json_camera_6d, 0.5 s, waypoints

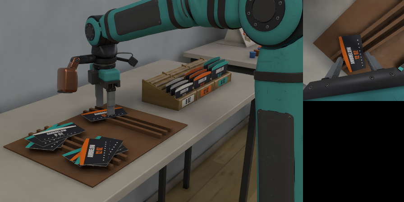R -137 16 1092, -2 94 34, 51 31 -80, 68. Camera 430, 2 -94 -34
{"arm": {"position": [-0.137, 0.016, 1.092], "rotation": [0.859, -0.155, 0.487, 0.511, 0.306, -0.803], "gripper": 0.068}}

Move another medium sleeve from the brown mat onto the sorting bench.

{"arm": {"position": [-0.137, 0.028, 1.096], "rotation": [0.860, -0.155, 0.487, 0.510, 0.306, -0.804], "gripper": 0.068}}
